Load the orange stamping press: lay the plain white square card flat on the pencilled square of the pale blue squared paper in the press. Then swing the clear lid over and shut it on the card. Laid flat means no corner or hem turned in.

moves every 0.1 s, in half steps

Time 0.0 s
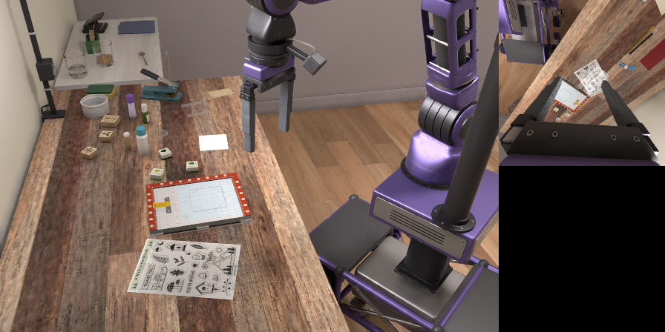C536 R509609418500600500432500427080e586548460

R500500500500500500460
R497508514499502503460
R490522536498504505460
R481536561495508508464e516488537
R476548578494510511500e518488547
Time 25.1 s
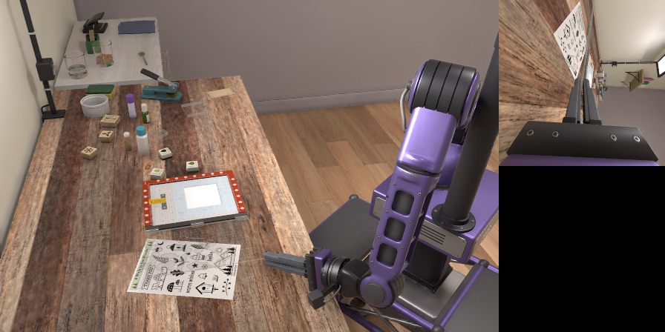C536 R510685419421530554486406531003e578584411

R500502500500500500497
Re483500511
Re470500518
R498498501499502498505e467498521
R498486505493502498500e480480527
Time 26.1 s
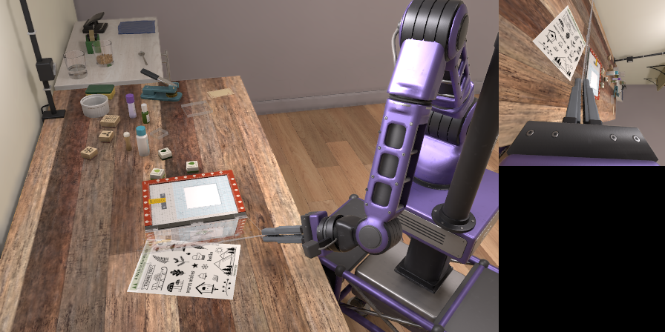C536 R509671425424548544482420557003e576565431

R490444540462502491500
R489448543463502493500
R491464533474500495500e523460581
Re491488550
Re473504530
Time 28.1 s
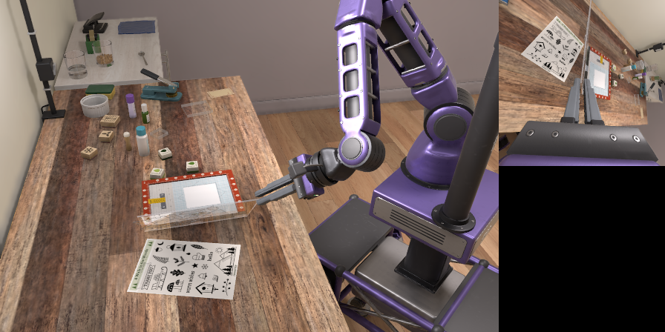C536 R506659437428565526478443579007e559561487

R486464559463500493500e621436580
R486472559463500493500e631438546
R487476556466500494500e627448520
R486482559467502491500e614462506
R488488563466502489500e583482526
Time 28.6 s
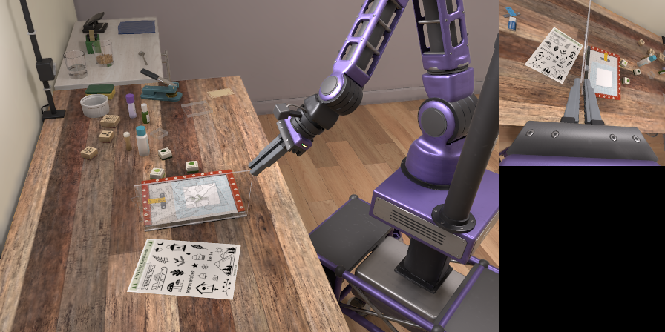C536 R503651453434575501475477594007e591547499

R485490566464502490500
R482494571462502491500
R481498569460502492497
R483504567462502491500
R481508569462504491500
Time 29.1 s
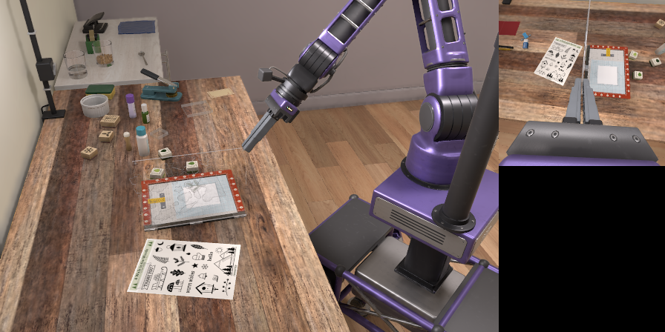C536 R499649471439575475476513596003e601557527

R481514574462506489500
R480520576463506488500
R482528575463508488505
R483534573463508486500
R484540570463508486500
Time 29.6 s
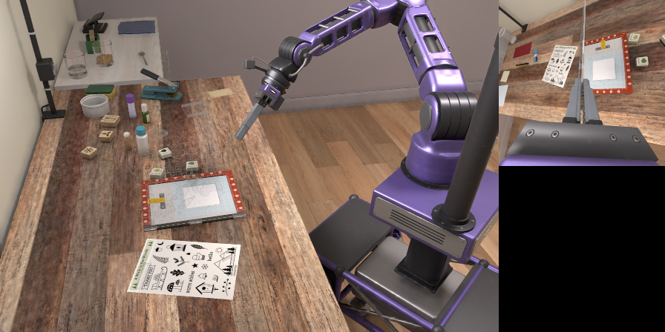C536 R494656490445569453485548587003e605593559

R485546568463506486500
R486552563465506488500
R485558557466506485500
R488564552466506485500
R487568545465506486500
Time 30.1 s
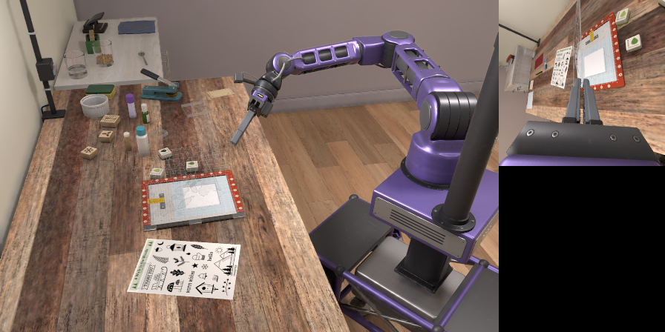C536 R491670506451556434497575566004e607628568

R489572538465506486505
R491574531468504482500
R494572524474504482500
R496564517482504481510
R497550510493504481504
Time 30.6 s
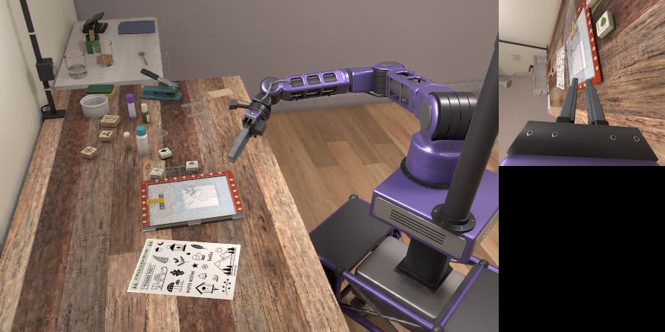C536 R489689513456546423512588545014e605649566

R498538505500502483496
R499524503502502489500
R499516503503502490500
R500510504500500489500
R501508508498500490500
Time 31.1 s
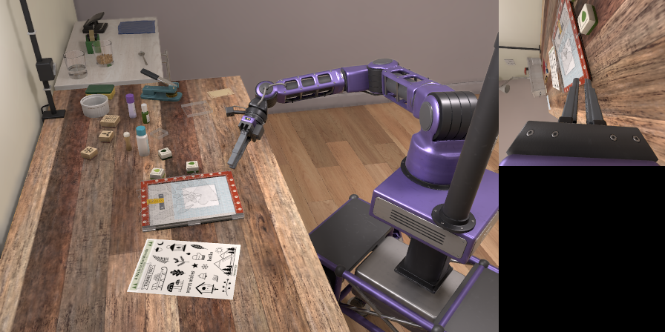C536 R489694514461551423522586546010e601648566

R504508511
R506506510
R504504505502500499503
R501500502502500499503
R500500500500500500496
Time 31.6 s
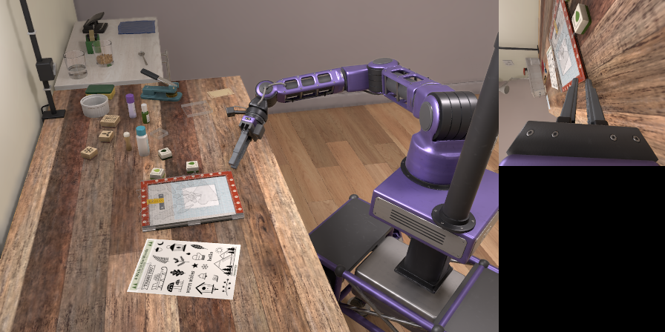C536 R490695516461552424524585546013e601647566

R500500500
hold
hold
hold
R508488514500500500521
R515472528
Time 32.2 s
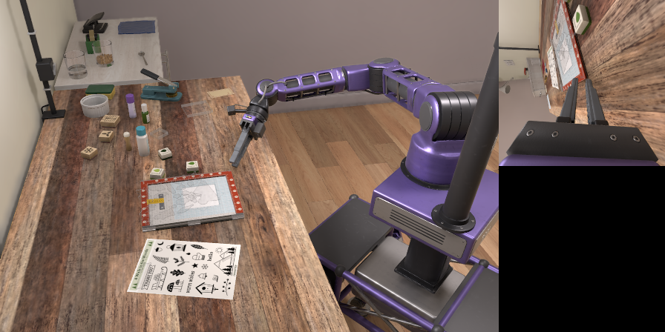C536 R490694517461552424524586546014e601647566

R522444545
R526422552
R525424548
R518440536
R510466520
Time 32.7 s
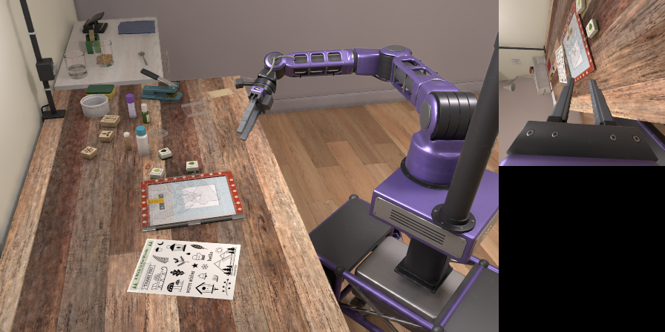C536 R496676529461552424524586546030e608638568

hold
hold
hold
hold
hold
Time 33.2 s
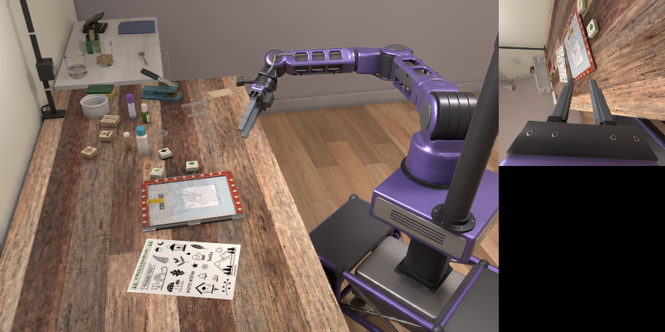C536 R496676529461552424524586546030e608638568

hold
hold
hold
hold
hold
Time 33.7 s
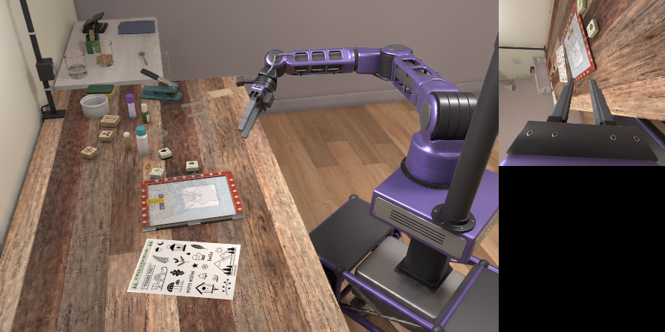C536 R496676529461552424524586546030e608638568

done
